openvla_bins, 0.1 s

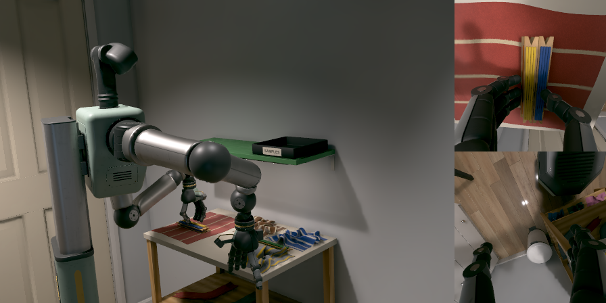R 61 372 1429, 6 98 18, -41 -14 90, 126, tips 0 -75 145, 23 74 147, 0 74 147, -23 74 147. L -149 299 2086, 10 97 21, -74 21 -64, 32, tips 0 27 145, 23 -24 147, 0 -23 146, -23 -24 147. Base. Camera 701, -6 -98 -18

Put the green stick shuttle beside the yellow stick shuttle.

128 128 128 128 128 128 255 128 128 128 128 128 128 128 128 128 128 128 128 128 128 128 128 128 128 64 128 128 128 128 128 128 128 128 128 128 128 128 128 128 128
